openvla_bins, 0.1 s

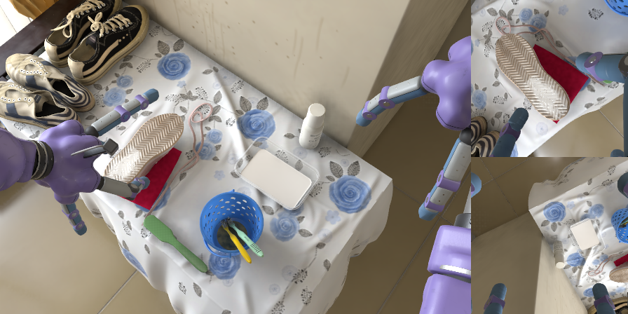R 288 -24 676, 1 44 90, -94 -30 15, 195, tips 0 -110 179, 109 0 179, 0 109 179, -109 0 179. L -211 15 902, 48 5 88, 72 55 -42, 92, tips 0 56 179, 146 0 157, 0 -56 179, -146 0 157. Camera 953, -1 -44 -90

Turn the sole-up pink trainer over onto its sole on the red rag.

128 128 128 128 128 128 255 128 128 128 128 128 128 128 128 128 128 128 128 119 129 131 126 119 132 120 128 128 128 128 128 128 128 128 128 128 128 128
